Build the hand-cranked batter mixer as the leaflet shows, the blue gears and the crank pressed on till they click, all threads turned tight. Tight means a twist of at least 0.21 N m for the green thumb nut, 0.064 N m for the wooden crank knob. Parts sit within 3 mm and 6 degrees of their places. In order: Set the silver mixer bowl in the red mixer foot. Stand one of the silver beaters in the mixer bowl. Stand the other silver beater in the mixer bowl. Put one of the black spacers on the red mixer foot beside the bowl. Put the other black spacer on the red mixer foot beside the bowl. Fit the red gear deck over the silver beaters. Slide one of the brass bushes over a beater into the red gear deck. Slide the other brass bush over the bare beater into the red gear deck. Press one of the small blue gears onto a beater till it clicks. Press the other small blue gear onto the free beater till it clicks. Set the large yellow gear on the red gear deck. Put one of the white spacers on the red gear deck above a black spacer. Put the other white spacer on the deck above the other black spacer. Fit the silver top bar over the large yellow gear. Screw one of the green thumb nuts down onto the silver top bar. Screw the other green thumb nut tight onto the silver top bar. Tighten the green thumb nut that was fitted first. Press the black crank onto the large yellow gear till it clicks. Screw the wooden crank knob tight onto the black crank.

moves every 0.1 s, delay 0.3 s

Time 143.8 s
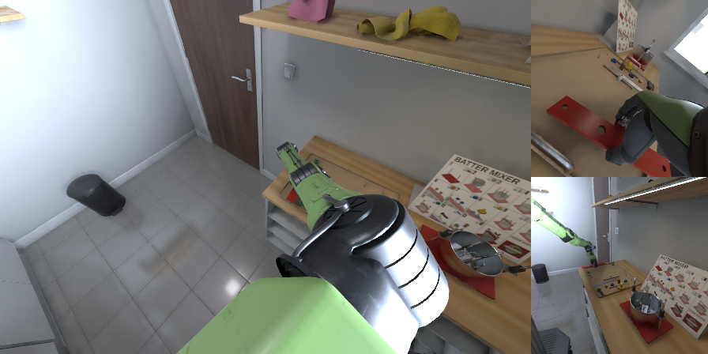C552 R547685382500600500587499451054t515512625i524581626m506581625r490542556e531605328 E459553

R500492500e500493501
R500487500e499487501
R499486500e499486501
R499492499
hold
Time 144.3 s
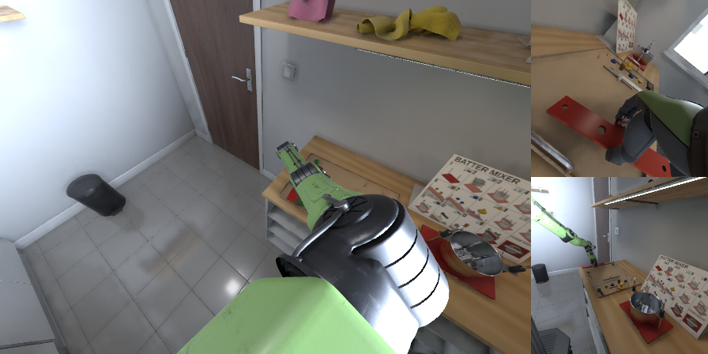C553 R547685382501600499587499451054t515512625i524581626m506581625r490543555e532605328 E459553

hold
hold
hold
R503494502500498500500
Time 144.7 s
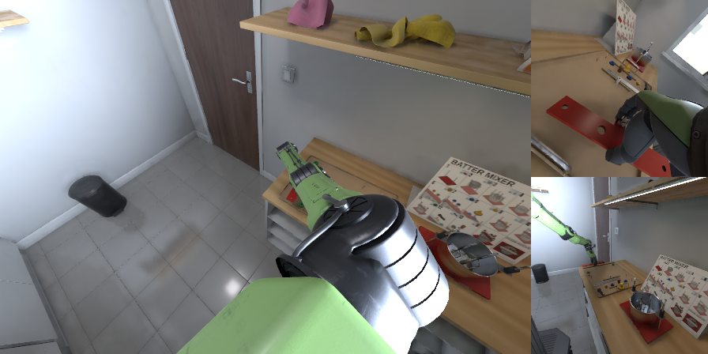C552 R547685382501600500587499451054t515512625i524581626m506581625r490543555e532605328 E459553

R506489503501495499500
R508487502501491498500
R508487498500488497500
R507488494500485497500
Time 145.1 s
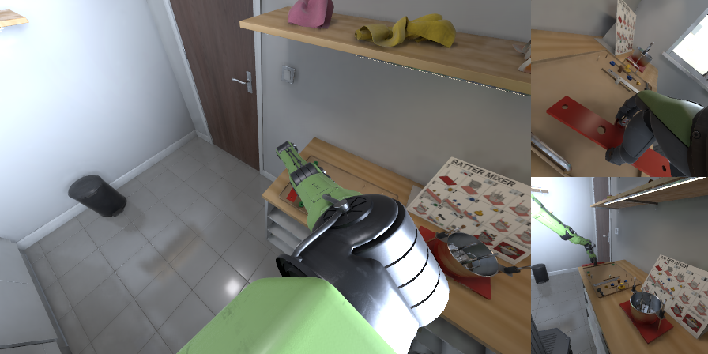C552 R547684382501600499587499452054t515512625i524581626m506581625r490543555e532605328 E459553

R505489492501484498500
R503490489501483498500
R502490488501482498500
R501491486501481499500
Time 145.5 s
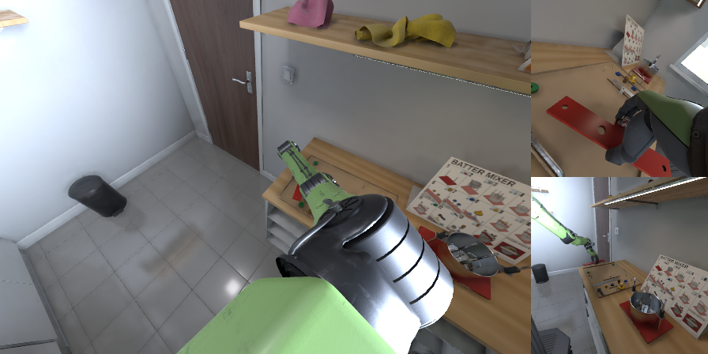C553 R550679382504600500594496466054t515511625i524581626m506581625r490543555e541611321 E459553

R500491485501480499500
R498492483501480499500
R497493482501481500500
R496493481501481500500
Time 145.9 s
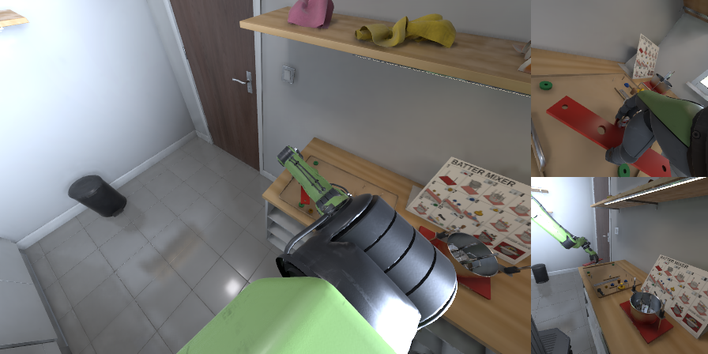C552 R552676377507600503599494491054t515511625i524581626m506581625r490543555e553616311 E459553

R495493481500481500500
R494493479499481500500
R494493477499481500500
R493493476499481500500
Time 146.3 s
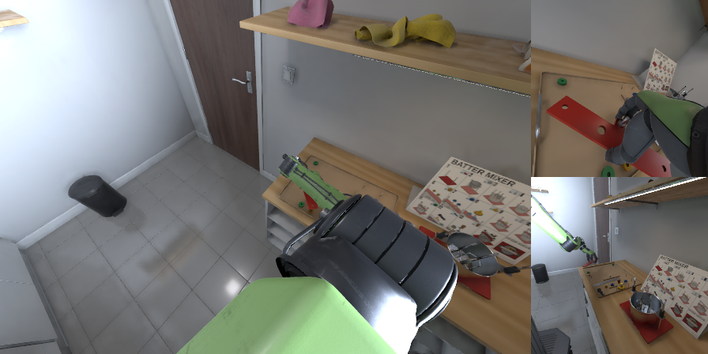C552 R551673370507600507598492518054t515511625i524581626m506581625r490543555e565617302 E459553

R493493475499482500500
R492493477498483500500
R493495478498485501500
R493496482498488501500
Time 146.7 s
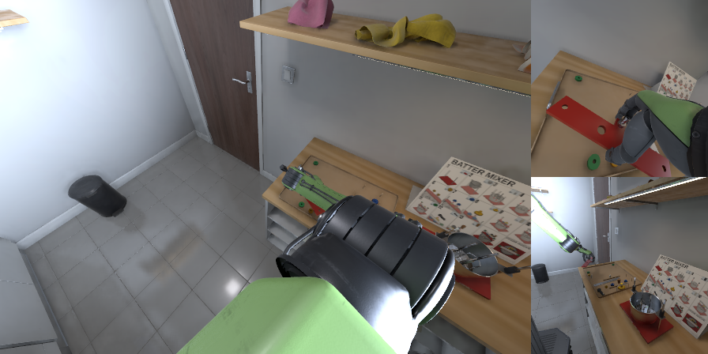C552 R549670361505600508589492544054t515511625i524581626m506581625r490543555e576614294 E459553

R495497484498490500500
R495497488498492500500
R496498491498494500500
hold
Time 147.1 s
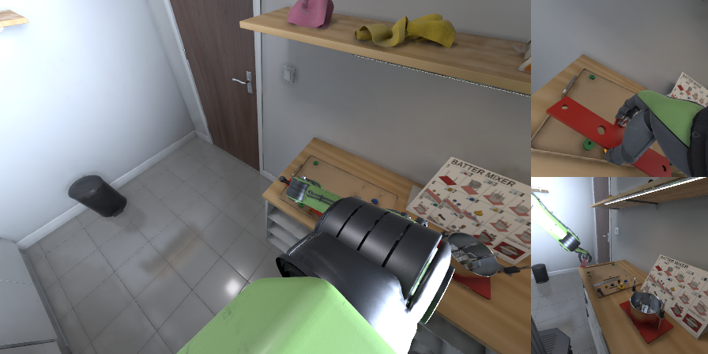C552 R547668353503600506578494562054t515511625i524581626m506580625r490543555e584610289 E459553

hold
hold
hold
hold
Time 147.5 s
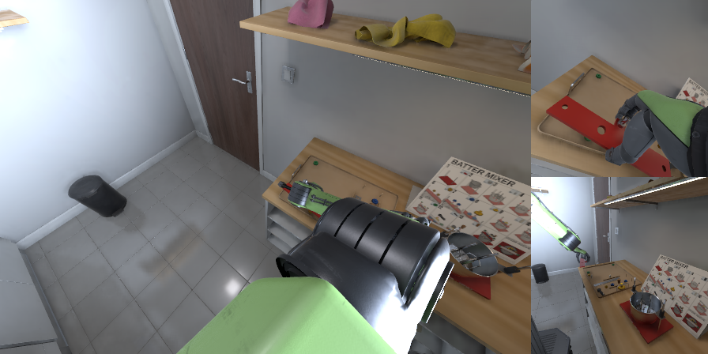C552 R546667349503600504572495569054t515511625i524581626m506580625r490543555e586608287 E459553

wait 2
B500500498
B500500490
B500500478
B500500465
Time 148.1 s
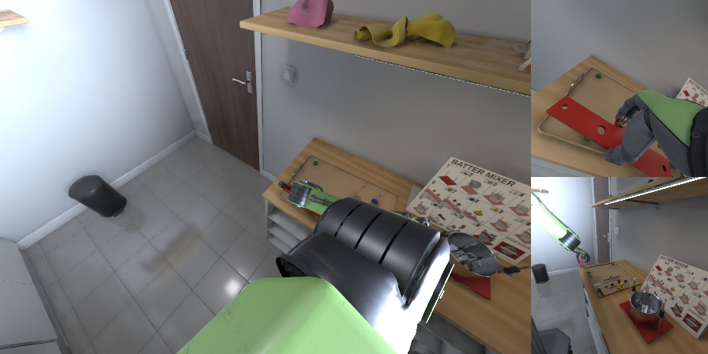C552 R546667349503600504572495569054t515511625i524581626m506580625r490543555e586608287 E459553

B500500455
B500500445
R500500499 B500500436
B501500429
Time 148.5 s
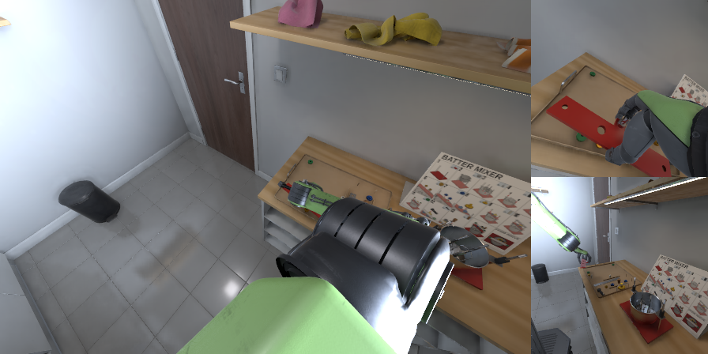C553 R546667349503600504572495569054t515511625i524581626m506580625r490543555e586608287 E459553

B501500423
R500499499 B501500419
B500500416
B500500416
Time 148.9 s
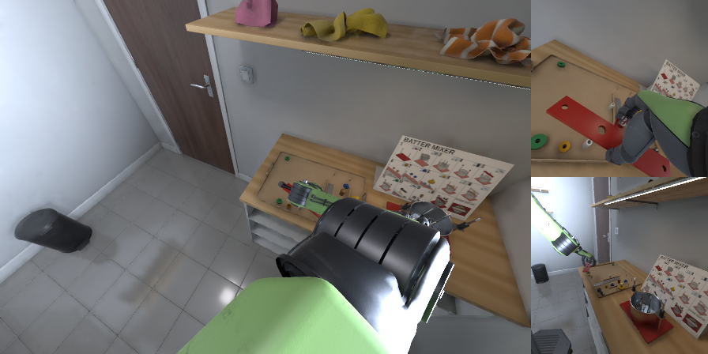C552 R546667349503600504572495569054t515511625i524581626m506580625r490543555e586608287 E459553

B501500417
B501500421
B501500425
B501500431
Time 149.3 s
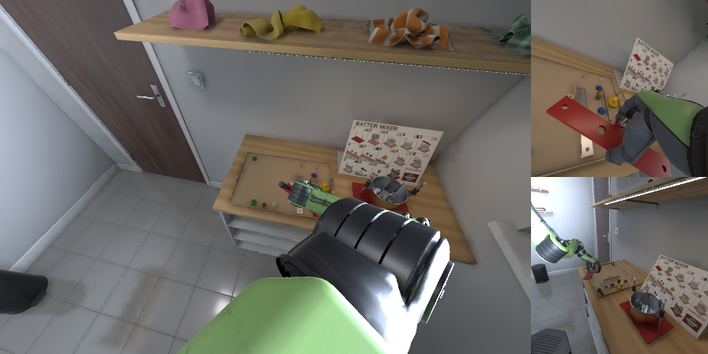C553 R546667349503600504572495569054t515511625i524581626m506580625r490543555e586608287 E459553

B501500439
B501500447
B501500458
B501501469
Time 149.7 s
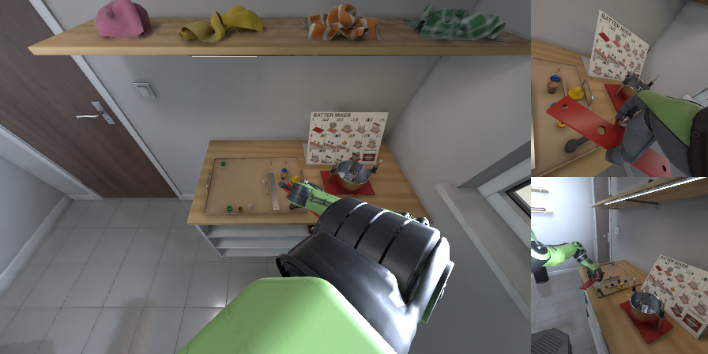C552 R546667349503600504572495569054t515511625i524581626m506580625r490543555e586608287 E459553

R498499500 B500501481
B501501491
R498499500 B510500489
B525500476
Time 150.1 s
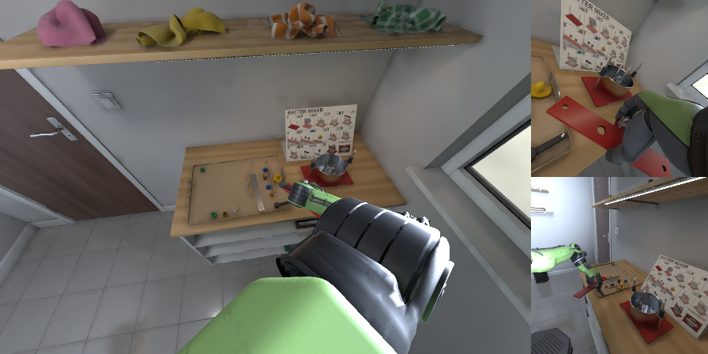C552 R546667349503600504572495569054t515511625i524581626m506580625r490543555e586608287 E459553

R498500502 B541499455
R498501503 B552497439
R499501502 B559496430
B560496430
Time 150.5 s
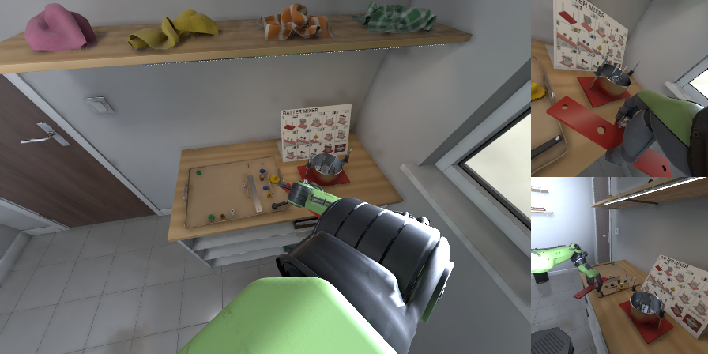C552 R545667350502600505572495569054t515511625i524581626m506580625r490543555e585609289 E459553

B556496436
B545497447
B532497462
B515498481
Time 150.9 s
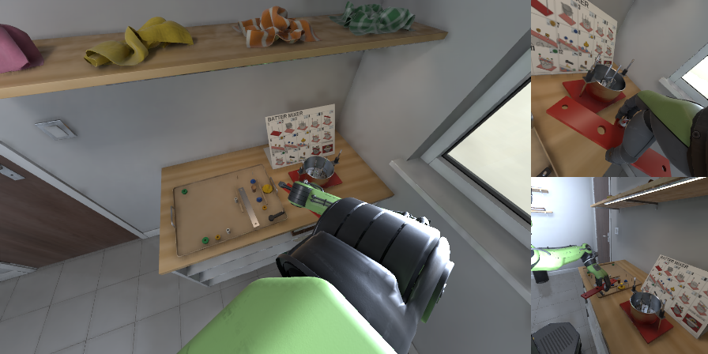C553 R546667349503600504572495569054t515511625i524581626m506580625r490543555e587608287 E459553

R501498497
hold
R500498498
hold
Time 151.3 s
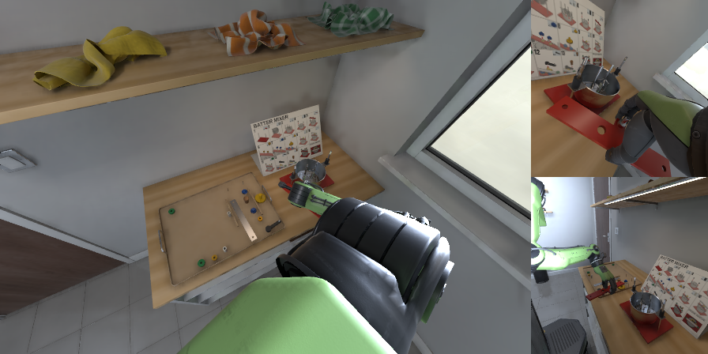C553 R546667348503600504572495569054t515511625i524581626m506580625r490543555e587608286 E459553

hold
hold
R500499499
hold
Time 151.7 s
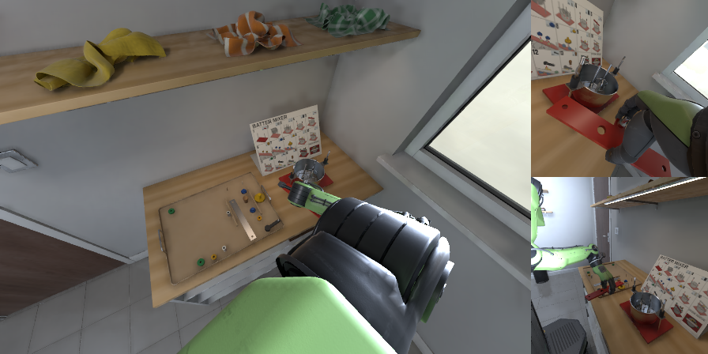C552 R545667349503600504572495569054t515511625i524581626m506580625r490543555e586608287 E459553

hold
hold
R501486504502496498500 B500500500
R503472507505492496500
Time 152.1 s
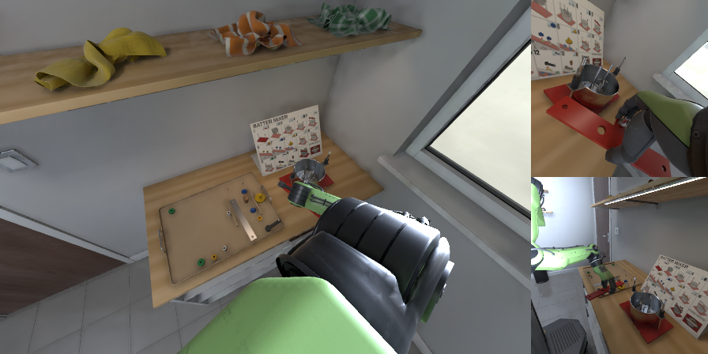C552 R545667349503600504572495569054t515511625i524581626m506580625r490543555e586609287 E459553

R505461513508489494500
R505459517509488493500
R505459525509487491500
R506463531509487490500
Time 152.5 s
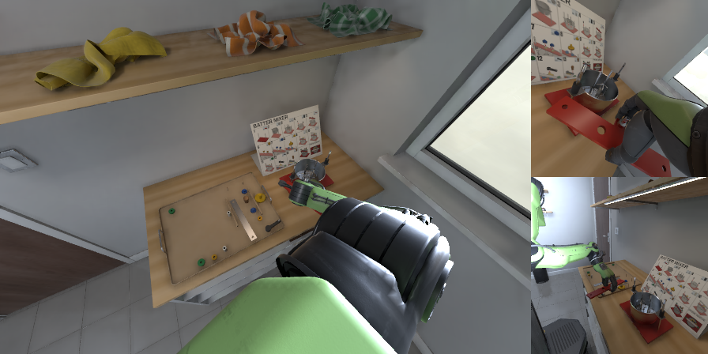C552 R546662351505600508568491572054t515511625i524581626m506580625r490543555e589604289 E459553

R507468539509488490500
R508474544509488492500
R508481548508487493500i498484498m501486497
R507488548505486495500
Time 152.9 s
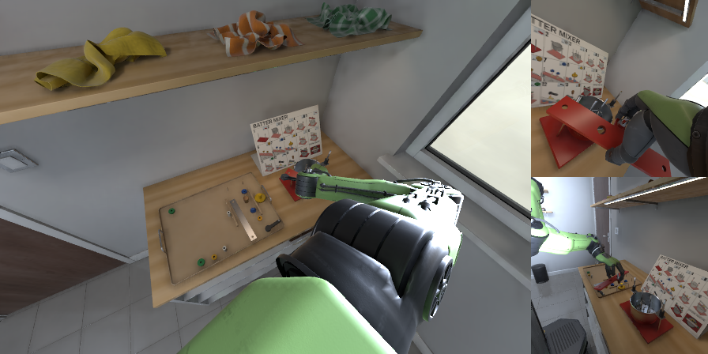C552 R549646361514596522552473581054t515511625i524581626m506580625r490543555e595587302 E459553

R504496543502486497500
R501502537499486499500
R500506530497485500500
R499507525496485502500
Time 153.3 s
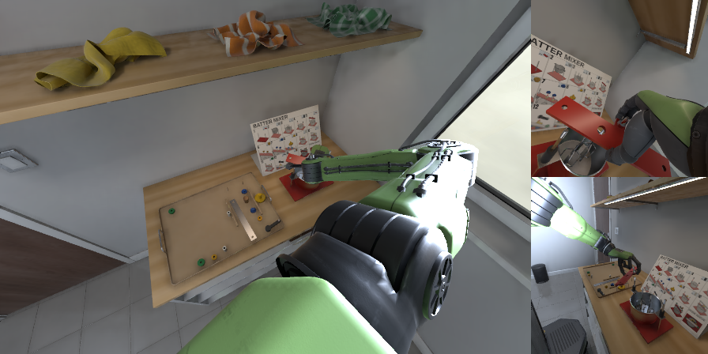C552 R552638380519592535534460585054t515511625i524580626m507580625r490543555e595569314 E459553

R497507521495485502500
R496508519494485502500
R498508516494485502500
R499506514494485502500
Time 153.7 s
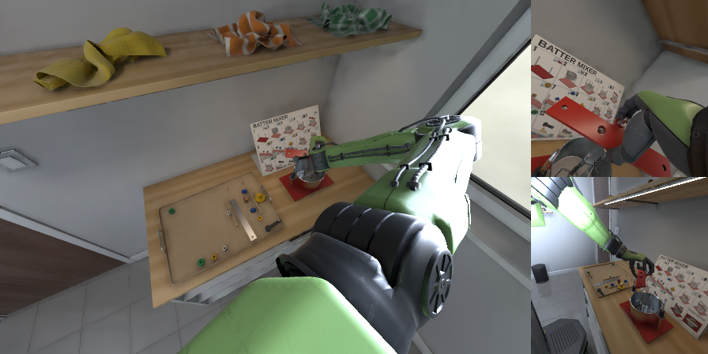C552 R552640394512593536515462591054t515511625i524580626m507580625r490543555e591559321 E459553

R500504512494486503500
R499502510493486503500
R500501508493486502500
R500499506493485502500
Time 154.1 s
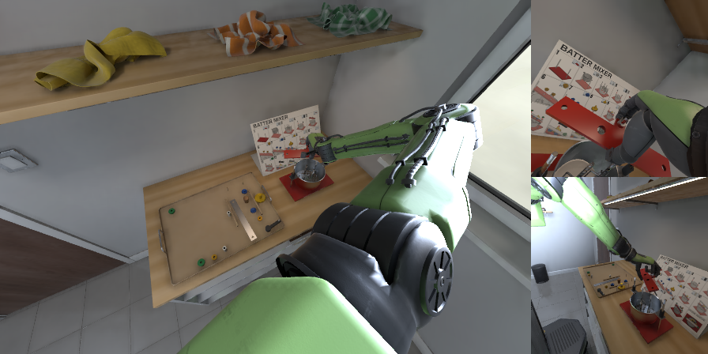C552 R551643401502596529496471596054t515511625i524580626m507580625r490543555e590555323 E459553

R502498504493485502500
R503496503493486502500
R504494502493486502500
R504492500493486502500
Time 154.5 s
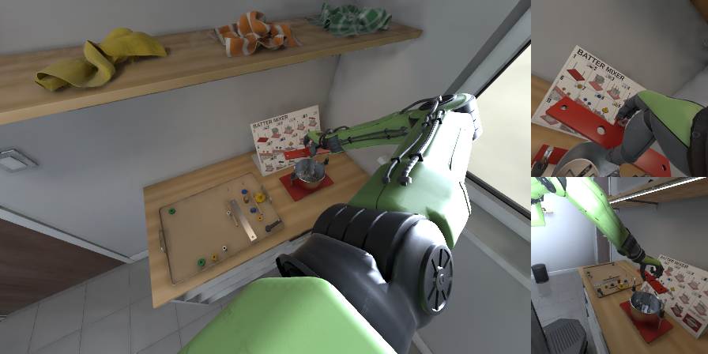C553 R551645404494598519478480595054t515511625i524580626m507580625r490543555e588552325 E459553

R505490499493486502500
R507490498493487500500
R507500495493492496500
R505512492495497492500
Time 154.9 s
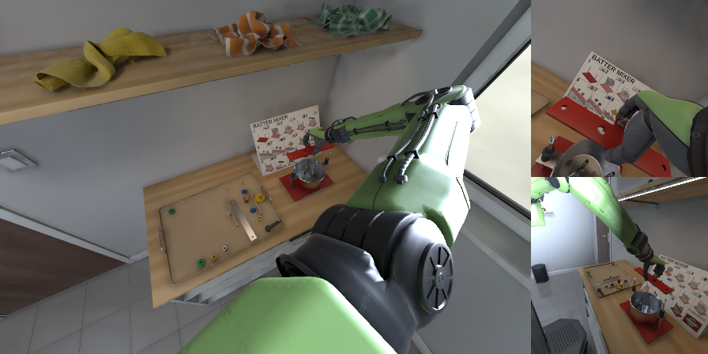C552 R553643404488599508459488590054t515511625i524580626m507581625r490543555e585550327 E459553

R502515493497503493500
R501510497499508497500
R500505499501510499500
R500505499501509500500
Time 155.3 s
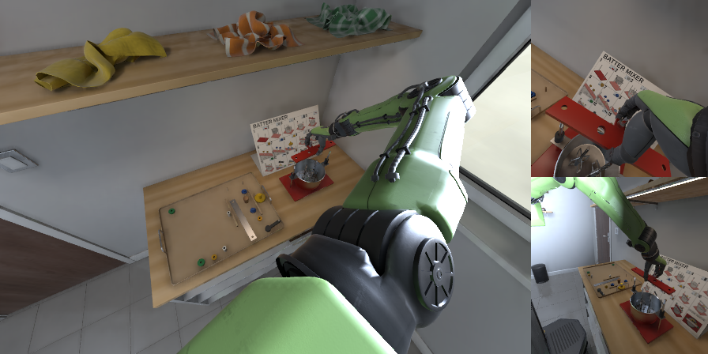C552 R555643402492600497448498585054t515511625i524580626m507581625r490543555e582547330 E459553

R500503499501506500500
R500501500
hold
Rt503530494m498485497
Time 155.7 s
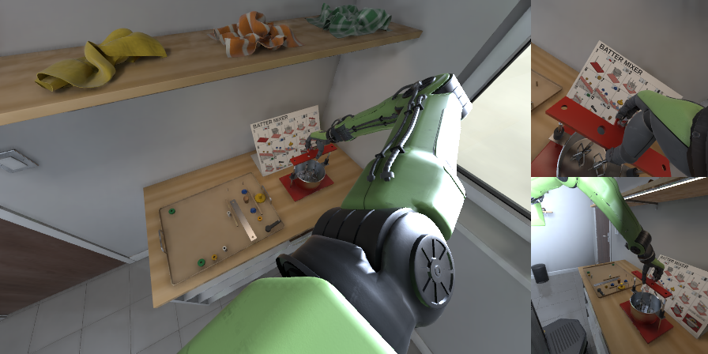C552 R556647401495600498458500591054t515511625i524580626m507581625r490543555e581547331 E459553

R500499500500499500500
R500498500500497500500
R501496501499496500500
R501496501499496500500
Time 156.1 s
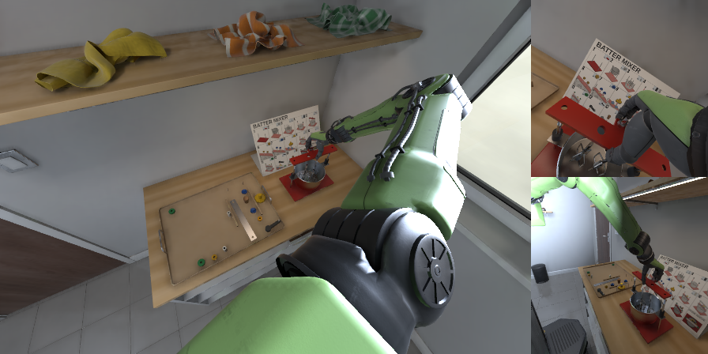C553 R556647401495600498460499592054t515511625i524580626m507581625r490543555e581547331 E459553

R500496500500496500500
hold
hold
hold
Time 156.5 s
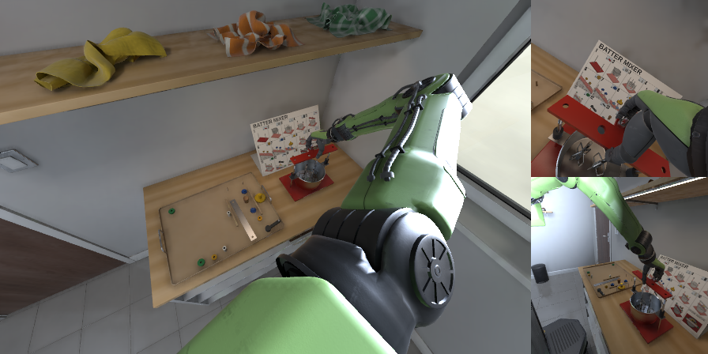C552 R556646402495600497456500590054t516511625i523581626m506580626r490543555e581547331 E459553

hold
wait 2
R500499499
R500499499500501500500t501530494
hold
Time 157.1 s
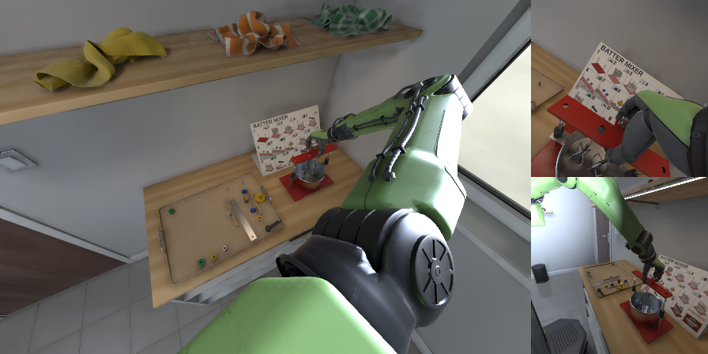C552 R556646401495600498454500589054t516511625i523581626m506580626r490543555e581547331 E459553

hold
R500500500
R500505500e499507500
R500512500e499514500
R500518500e499519500
R499518501e499520501
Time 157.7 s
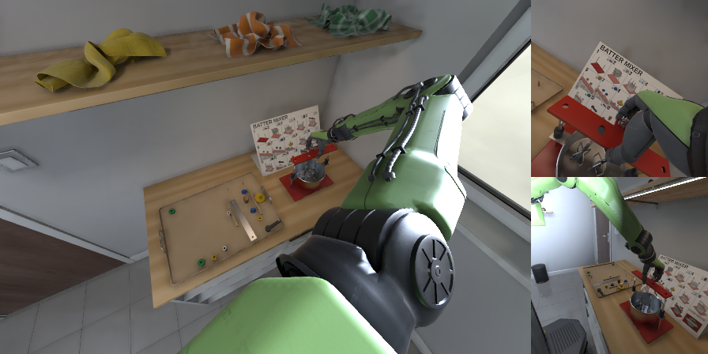C552 R557646401495600498455500589054t516511625i523581626m506580626r490543555e581547331 E459553

R499512501e499514501
Re499506501
hold
R500499499500500500500
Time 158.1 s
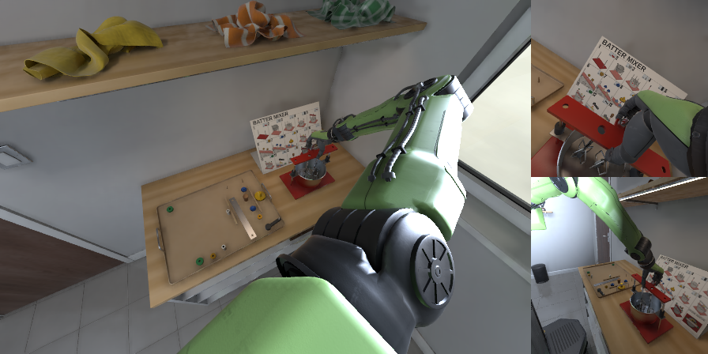C552 R557646401495600498455500589054t516511625i523580626m506580626r490543555e581547331 E459553

hold
hold
R500501500e499503500
R500507500e499509500
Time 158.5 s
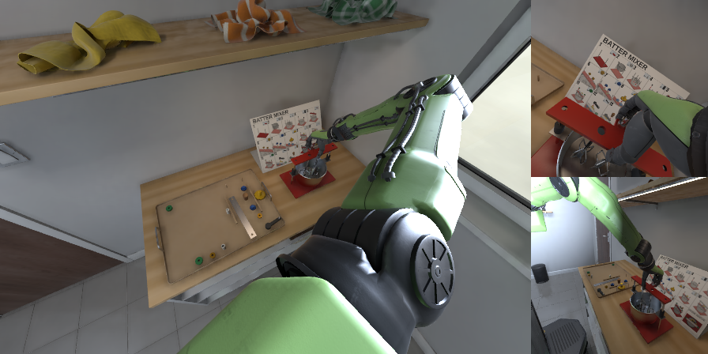C552 R557646401495600498455500589054t515511625i523580626m506580626r490543555e581547331 E459553

R500516500e499516500
R499523500e499522501
R499526500e499524501
R500525501e499523500
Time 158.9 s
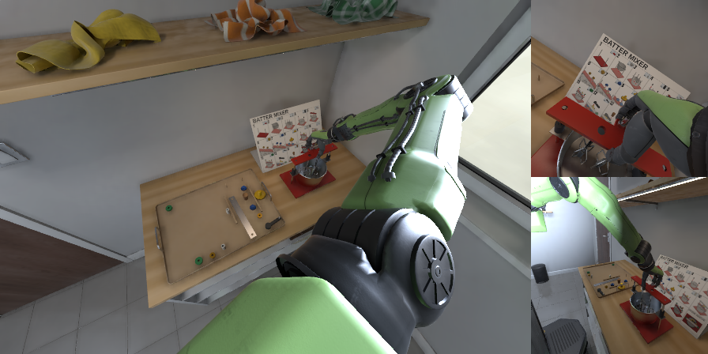C552 R557646401495600498455500589054t514511625i523580626m506580626r490543555e581547331 E459553

R500520500e500522500
R500510500e500514500
R500502500e500505500
Re500501500
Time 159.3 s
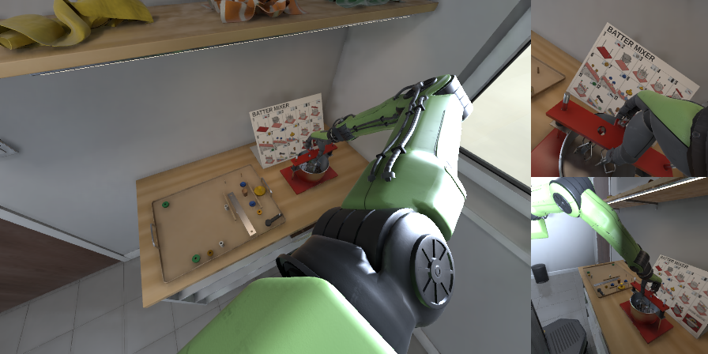C553 R557646401495600498455500589054t514511625i523580626m506580626r490543555e581547331 E459553

hold
hold
Rt501520497i500490499m500490498
Rt500505500i500498500m500498500
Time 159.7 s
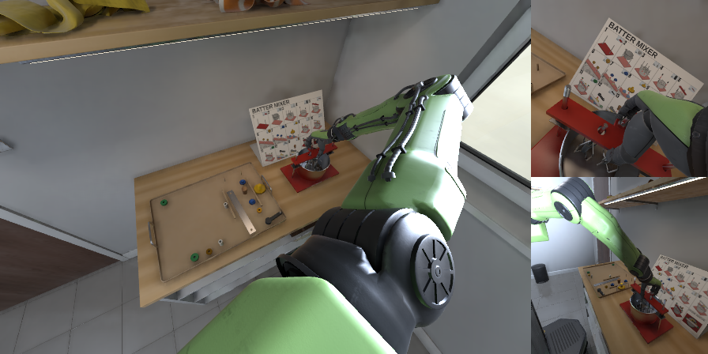C552 R557646402495600498455500589054t514511625i523580626m506580626r490543555e581547331 E459553

Rt500499500i500501500m500501500
R500500500500499500500t500498500i500502500m500502500
Rt500497500i500503500m500503500
Rt500495500i500505500m500505500r500500501
Rt500493500i500508500m500508500r500499505
R499500499t500496500r500499506
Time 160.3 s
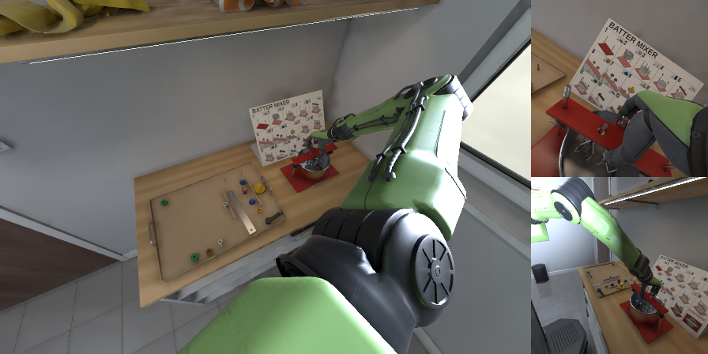C552 R557645402495600498454500589059t515508625i523582626m506583626r490543555e581547331 E459553

Rr500499505
R500496499r500499505e500495500
R500488500t501500500r500499504e499488500
R500479500r500499504e499481500
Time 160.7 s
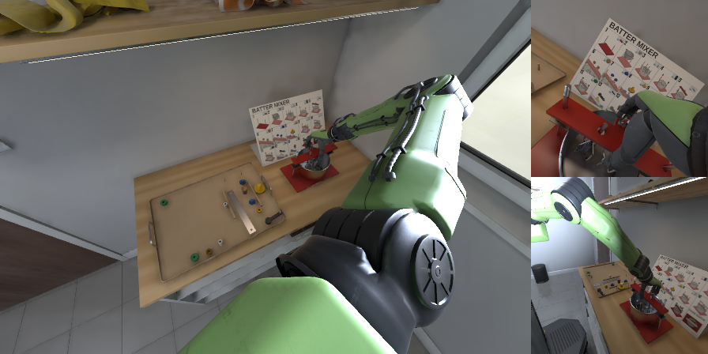C552 R557645401494600498454500589072t514503625i524590626m506590626r490542561e581547331 E459553

R499473499e500476500
R499470499e500475500
R500471498e500476500
R500472498e500476500
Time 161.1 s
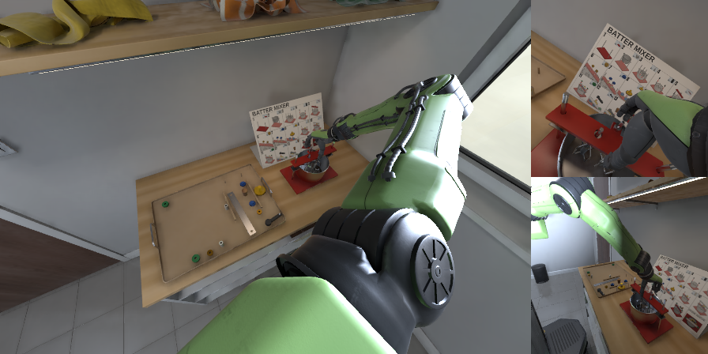C552 R557645402494600498454500589073t515503625i524591626m506591626r490540566e581548331 E459553

R501474498500501499500e500477500
R500475498e500477500
R500480497e500477500
R500487497e500484500
